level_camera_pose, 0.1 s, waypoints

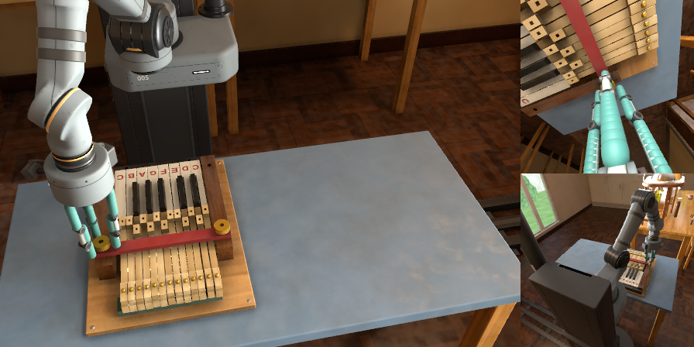R -296 754 642, -1 100 -1, 53 0 -85, 38. Base. Camera 840, 0 67 74, 100 0 0
R426689411499600499553500415038 B500500500

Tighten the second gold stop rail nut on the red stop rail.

R426689411499600499552500415018 B500499500
